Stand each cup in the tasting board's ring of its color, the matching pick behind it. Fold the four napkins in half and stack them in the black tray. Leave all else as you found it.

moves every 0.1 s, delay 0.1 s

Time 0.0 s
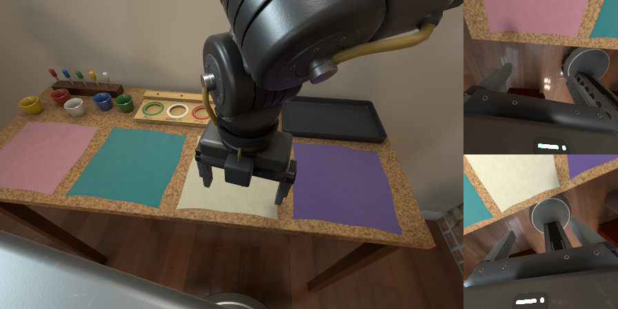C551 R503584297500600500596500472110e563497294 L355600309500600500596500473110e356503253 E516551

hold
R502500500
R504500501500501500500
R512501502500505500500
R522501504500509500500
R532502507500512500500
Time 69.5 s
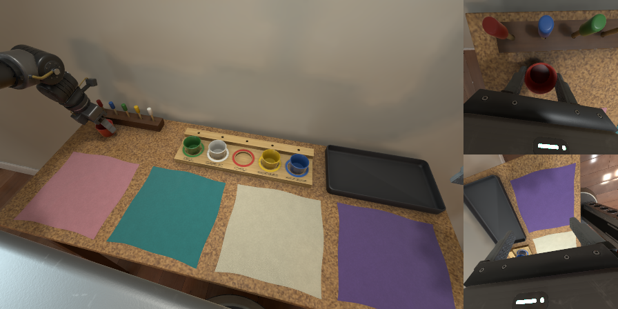C551 R601592291500600500473500404110e641508246 L385644398513596523588500452056e373555323 E516551

L501466499
L502462499
L505464498
L516476495499501500500
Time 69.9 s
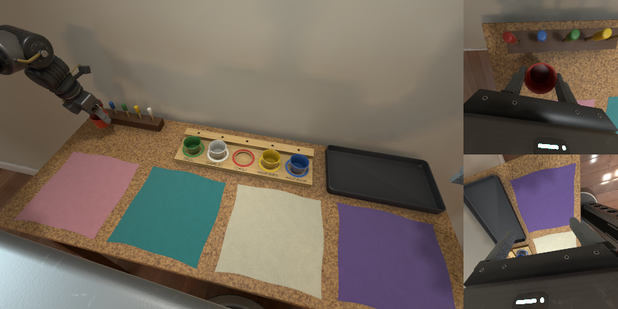C551 R601592291500600500473500404110e641508247 L386631398513596524588500452056e372549322 E516551

L530487492499502500500
L541495490500502500500
L546498488500503500500e501496501
L547500487500503500500
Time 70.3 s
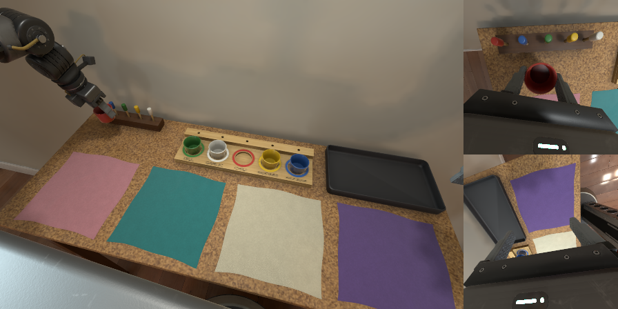C551 R601592291500600500473500404110e641508247 L394625395513597523587500451056e371547321 E516551

L547500487499503500500
L547500487499503500500
L547500487500503499500
L547500487500503499500
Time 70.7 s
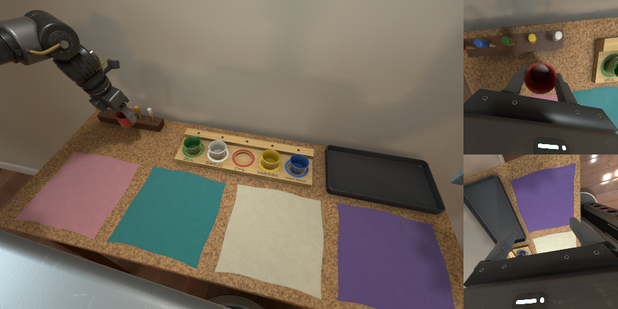C551 R601593291500600500473500404110e641509247 L415625390513597522585501447056e374546324 E516551

L546500487500503500500e518496514
L546500488500503500500
L546499488500503500500
L547499487500503499500
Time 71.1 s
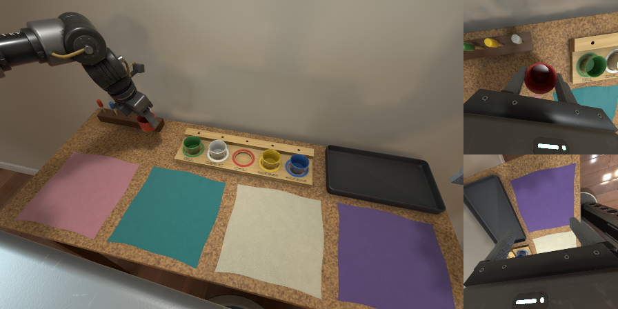C551 R601592291500600500473500404110e641508247 L434625384514597522583501444056e381545329 E516551

L547500487500503500500
L547500487500503500500
L547500487499503500500e532495517
L546500487499503499500
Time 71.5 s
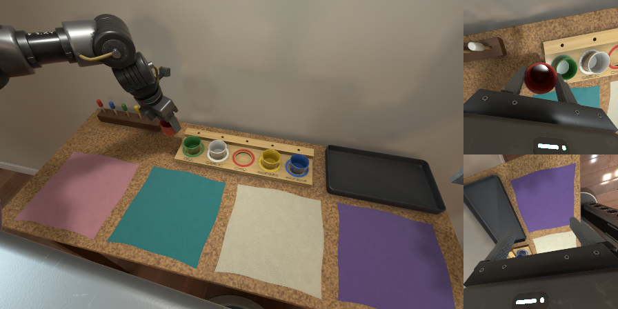C551 R601592291501600500473500404110e641508247 L453625379515597522580501441056e391545336 E516551

L546499488500503500500
L545499488500503500500
L546500487500503500500
L546500487500503499500
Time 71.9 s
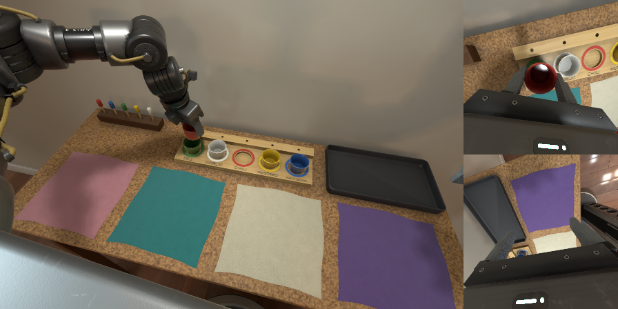C551 R601592291500600500473500404110e641508246 L471624374516597520578500437056e404544342 E516551

L547499488500503500500e539496510
L547499488500503500500
L547499487500503500500
L546500487500503500500
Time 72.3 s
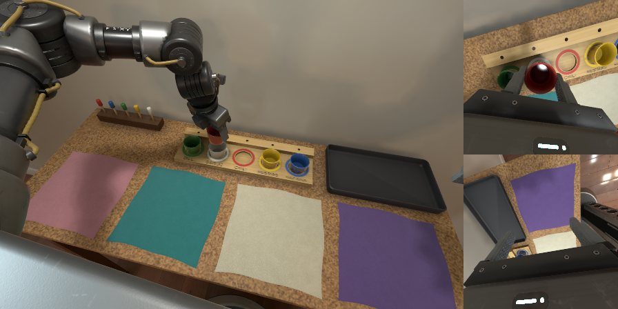C551 R601592291501600500473500404110e641508246 L488624369517597520576500435056e421543346 E516551

L544502488
L531509492501502499500
L518517495
L506524498
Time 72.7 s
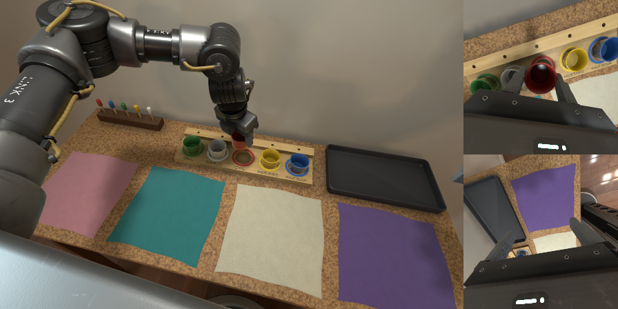C551 R601592291500600500472500404110e640508246 L507625364518597519573500432056e436544347 E516551

L501526499500500500500e507515501
L500522500e503510500
L500515500
L500508499
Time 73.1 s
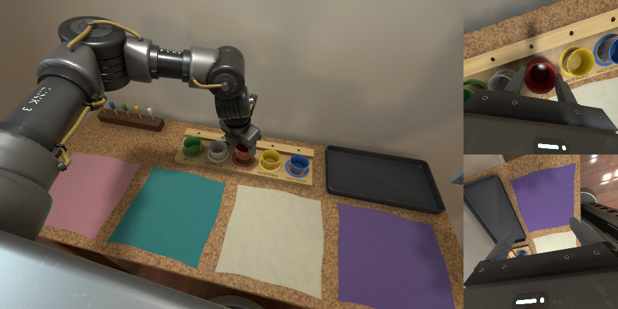C551 R601592291500600500473500404110e641509247 L509635364518597519573500431056e439551347 E516551

hold
hold
hold
hold
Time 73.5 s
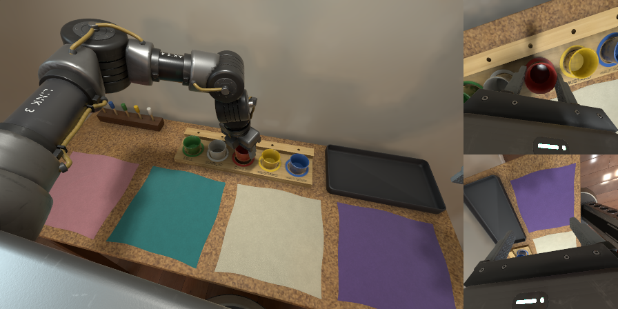C551 R601592291500600500473500404110e641508246 L509637364518596519573500431056e439552348 E516551

L500501500
L500502500
L500504500
L500506500
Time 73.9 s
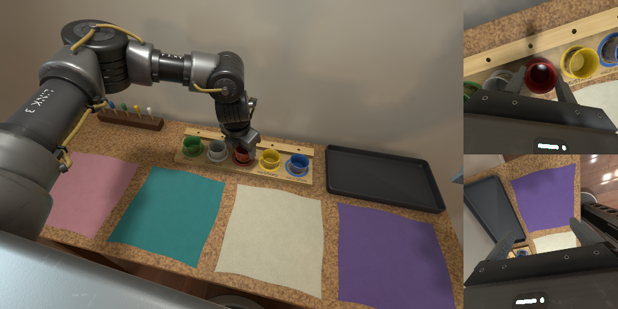C551 R601592291500600500473500404110e640508246 L509638364518596519573500431056e439552348 E516551

L500508499
L500507499
L500505499
L499503500
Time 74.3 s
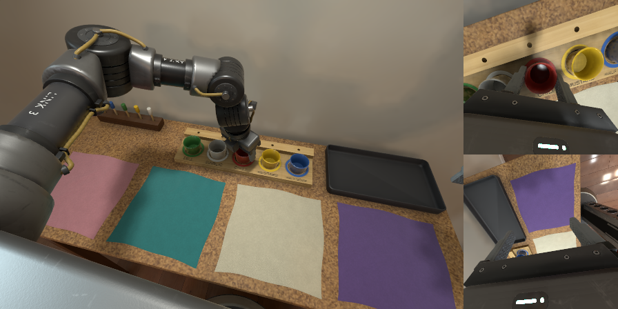C551 R601592291500600500473500404110e641508246 L509641363518596519573500431056e439554348 E516551

hold
hold
hold
L499501500500500500511
hold
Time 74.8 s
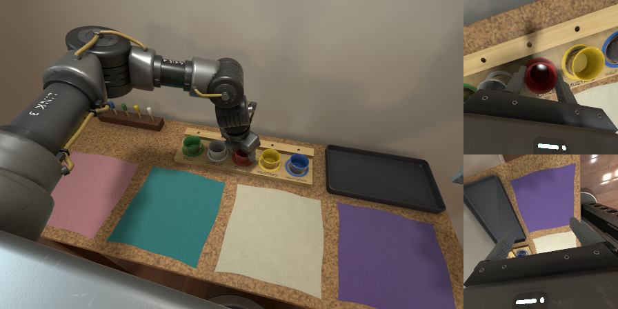C551 R601592291500600500473500404110e640508247 L509641363518596519573500431056e439555348 E516551

hold
hold
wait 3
L500493500
L500485500
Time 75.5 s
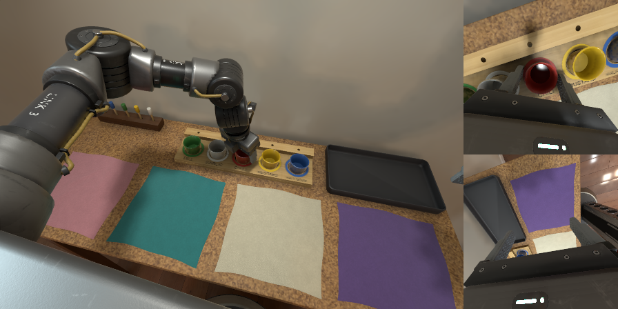C551 R601592291500600500473500404110e641508246 L509641363518596519573500431067e439555348 E516551

L500474500
L499468500
L492468503500499500500
L483474506500497500496
